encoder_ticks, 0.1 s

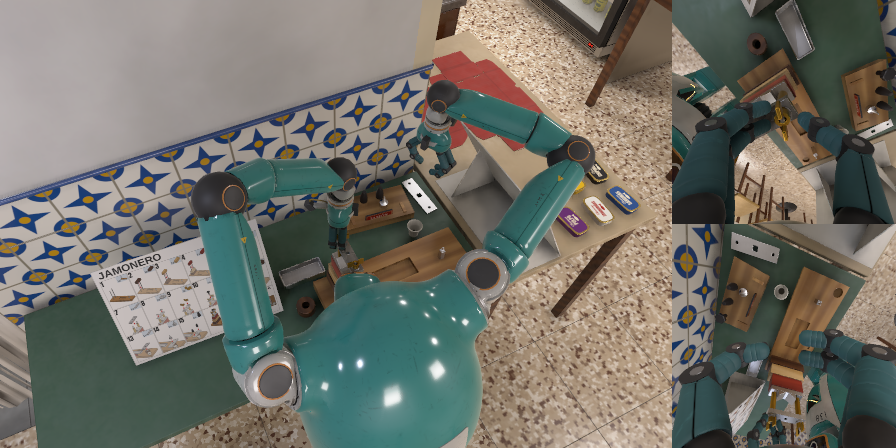R joints 112 92 -83 110 -66 96 19, 390 -327 348, 1 1 -100, -91 -41 -1, 29, tips 0 -23 129, 12 23 131, -12 22 130. L joints 145 31 -110 106 -43 59 45, 324 -51 289, 0 0 -100, 83 -56 0, 29, tips 0 24 145, 12 -22 146, -12 -22 146. Torso joints 481. Base. Camera -312 234 1336, 53 -23 -82, -41 -91 -1
3321,3092,1109,3302,1297,3138,2264,29,0,-23,129,12,23,131,-12,22,130,3703,2406,800,3252,1557,2714,2559,29,0,24,145,12,-22,146,-12,-22,146,481,0,0,2048

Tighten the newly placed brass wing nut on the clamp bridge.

3321,3091,1109,3302,1296,3138,2264,29,0,-24,129,12,23,131,-12,23,130,3703,2406,799,3253,1555,2712,2560,10,0,14,146,12,-12,146,-12,-12,147,481,0,0,2048
